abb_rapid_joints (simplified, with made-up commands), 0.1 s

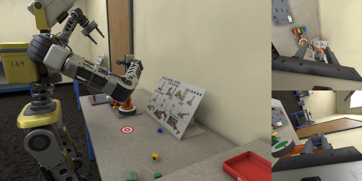R joints 57 17 -62 85 -51 35 -159, 468 147 1115, 0 100 0, 0 0 100, 27. L joints 122 82 -68 132 -82 101 121, 343 311 1264, 64 0 -77, 73 -33 61, 60. Torso joints 464. Base. Camera 114 -857 1242, 38 88 -29, 92 -40 -1
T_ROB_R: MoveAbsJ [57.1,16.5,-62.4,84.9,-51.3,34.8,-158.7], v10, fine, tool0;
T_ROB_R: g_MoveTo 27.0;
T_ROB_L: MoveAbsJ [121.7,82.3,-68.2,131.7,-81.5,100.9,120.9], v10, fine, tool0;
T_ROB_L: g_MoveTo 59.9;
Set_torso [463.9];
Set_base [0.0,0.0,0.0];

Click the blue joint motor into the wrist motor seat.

T_ROB_R: MoveAbsJ [57.2,16.2,-62.1,84.1,-51.3,34.8,-158.9], v40, fine, tool0;
T_ROB_R: g_MoveTo 0.4;
T_ROB_L: MoveAbsJ [121.7,82.3,-68.2,131.6,-81.6,100.8,120.9], v10, fine, tool0;
Set_base [-0.1,0.0,0.0];
